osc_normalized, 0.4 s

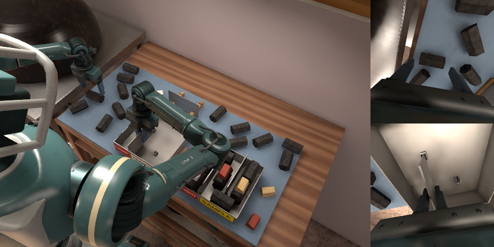R 399 -88 68, -20 6 -98, -28 -96 0, 15. L 555 197 77, -1 0 -100, -14 -99 0, 87. Base. Camera -118 -409 944, 57 17 -80, 30 -95 1

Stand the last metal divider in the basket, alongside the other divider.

[0.001, -0.003, 0.124, 0.000, 0.000, 0.000, 0.72, 0.000, 0.000, 0.000, 0.000, 0.000, 0.000, -0.58, 0.000, 0.000, 0.000]
